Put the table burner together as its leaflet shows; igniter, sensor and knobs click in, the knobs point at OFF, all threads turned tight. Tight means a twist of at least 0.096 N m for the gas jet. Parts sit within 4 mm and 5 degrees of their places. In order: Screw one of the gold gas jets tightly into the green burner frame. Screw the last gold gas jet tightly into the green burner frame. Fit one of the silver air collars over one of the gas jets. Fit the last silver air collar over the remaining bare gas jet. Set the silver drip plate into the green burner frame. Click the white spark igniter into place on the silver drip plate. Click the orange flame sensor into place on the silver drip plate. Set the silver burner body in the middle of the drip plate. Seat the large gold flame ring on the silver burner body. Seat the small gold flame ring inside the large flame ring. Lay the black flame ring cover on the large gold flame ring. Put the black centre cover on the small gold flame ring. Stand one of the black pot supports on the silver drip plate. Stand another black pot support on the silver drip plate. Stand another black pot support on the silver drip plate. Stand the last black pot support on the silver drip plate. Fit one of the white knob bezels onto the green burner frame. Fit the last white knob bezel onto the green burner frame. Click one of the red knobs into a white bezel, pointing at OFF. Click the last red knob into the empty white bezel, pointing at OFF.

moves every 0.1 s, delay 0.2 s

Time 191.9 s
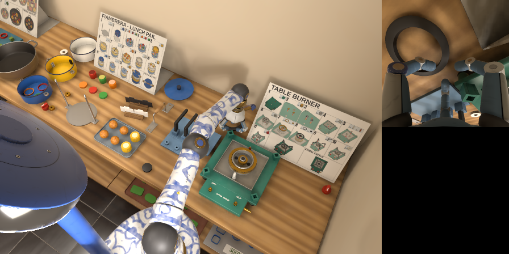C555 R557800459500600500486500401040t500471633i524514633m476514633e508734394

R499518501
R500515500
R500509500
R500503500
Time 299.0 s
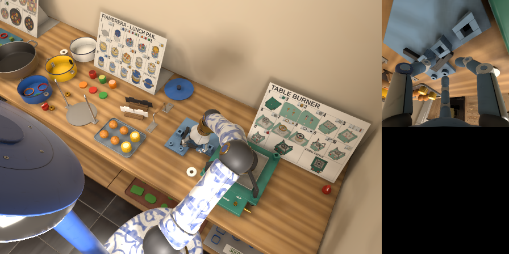C555 R508793433472595515476509403045t500470647i526516647m474515646e536688357

hold
hold
R498501500501501500500
R495502499e501500500
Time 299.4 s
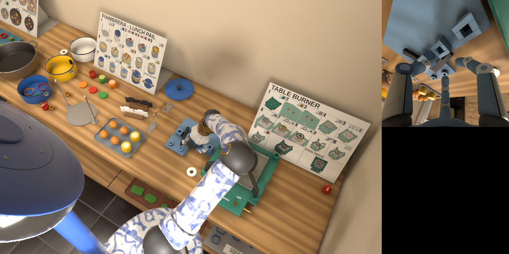C555 R508793433472595515476508403045t500470647i526516647m474515646e536689357

R495505499501501499500e502503501
R498509500e504507502
R499511500500500500500e504509503
R500511500
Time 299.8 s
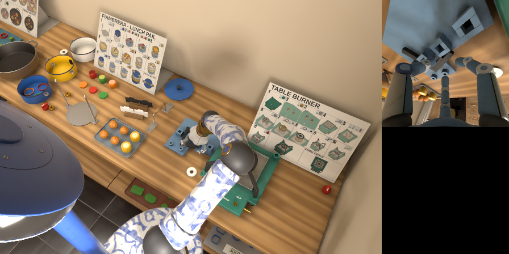C555 R507794433473595517475510404045t500470647i526516647m473515646e536689357

R500510500
R500508500
R500505500
hold
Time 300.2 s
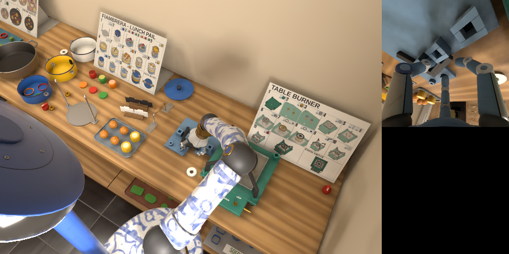C555 R507799433473595516475509404045t500470647i526516647m473515646e538692358

hold
Rt500501500i499499500m501500500
Rt500505500i496497500m504498500
hold
Rt500505500i496497500m504498500
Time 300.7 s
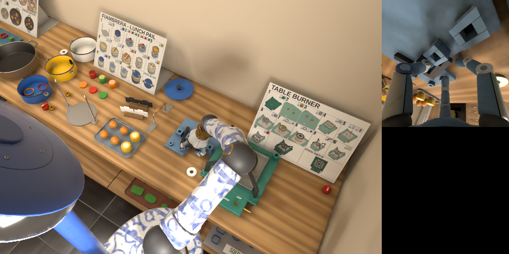C555 R507800433473595517475510404044t500470647i526515647m474515646e538693358

Rt500505500i496498500m504498500
Rt500500499i496498500m504498500
Rt500499500i496498500m504498500
Ri496498500m504498500
